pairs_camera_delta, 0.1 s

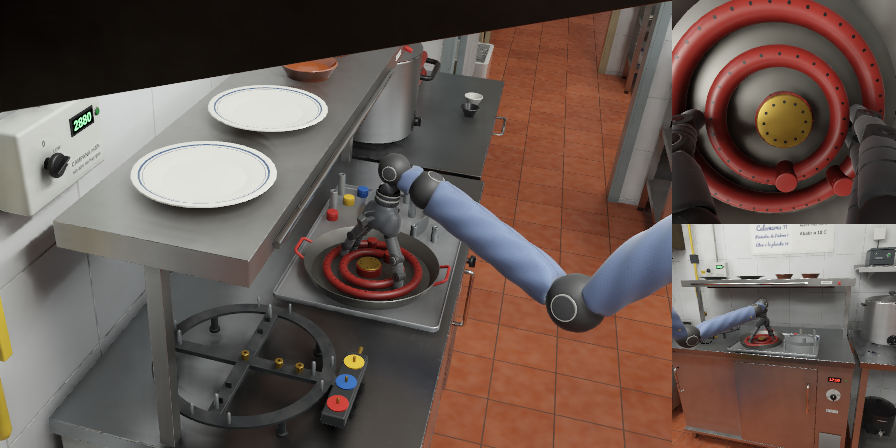R 87 102 1874, -19 87 45, -63 -46 63, 152, tips 0 -101 170, 15 86 181, -15 87 180. Base. Camera 1070, 5 -86 -51

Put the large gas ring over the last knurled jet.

position x=-3 y=+1 z=+4 rotation rx=-1.7 ry=+0.4 rz=-1.0 thumb thumb_x=+0 thumb_y=-10 thumb_z=-6 index index_x=+0 index_y=+5 index_z=-2 middle middle_x=+0 middle_y=+3 middle_z=-1 | base forward=+0 left=+0 turn_left=+0.0
